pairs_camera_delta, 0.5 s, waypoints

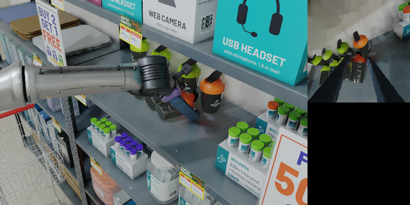R 119 -7 1149, 29 14 95, 43 86 -26, 91. Camera 708, 0 -82 -57

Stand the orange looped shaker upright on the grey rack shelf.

position x=-11 y=-8 z=-50 rotation rx=+2.9 ry=+4.6 rz=-5.5 grip=-13
